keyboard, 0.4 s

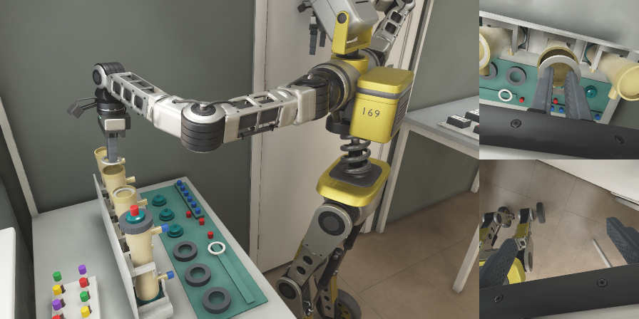R 300 277 1405, 2 100 7, 47 -7 88, 110. L -327 439 816, -12 99 -6, -47 0 88, 15. Base. Camera 1503, 0 48 88, 100 -1 0

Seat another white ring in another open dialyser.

L> f4 z2
